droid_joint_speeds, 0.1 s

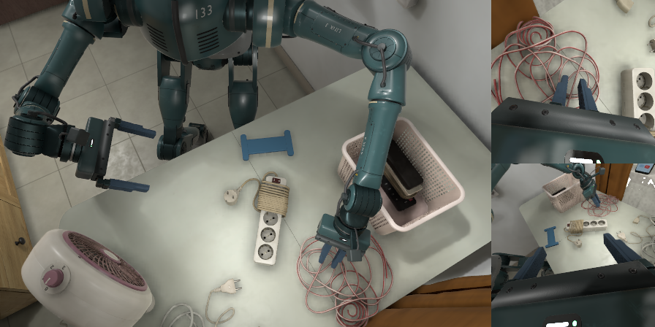R joints 69 25 -36 90 -76 85 -34, 481 -16 278, -7 85 -52, 100 8 0, 110. L joints -65 130 36 74 -55 35 -13, 615 400 51, 47 -16 -87, -30 -95 1, 20. Torso joints 246. Camera 746 217 911, -40 -4 -92, -8 100 -1

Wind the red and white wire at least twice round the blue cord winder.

[-0.02, 0.01, 0.00, 0.00, 0.00, 0.00, -0.01, 0.00, 0.02, 0.04, -0.08, 0.00, 0.09, -0.04, -0.04, 0.81, 0.005]
